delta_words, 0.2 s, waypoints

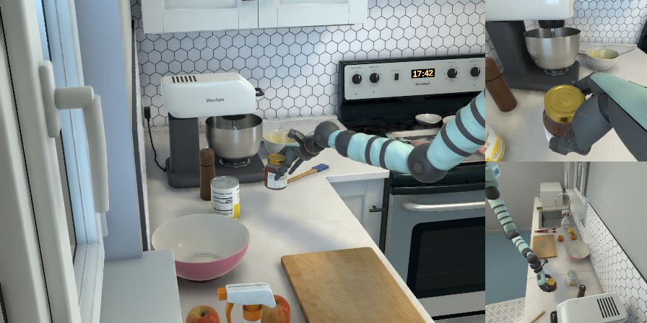R 94 735 1703, -59 81 -2, -4 0 100, 62, tips 15 10 125, 24 87 126, 5 87 126, -14 81 122, -35 82 109. Base. Camera 1774, -1 38 92, 100 2 0

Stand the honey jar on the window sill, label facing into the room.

R up 20 tipaway 0 close 16t503531495i499485499m500487497r500496499l500500500 B500500500
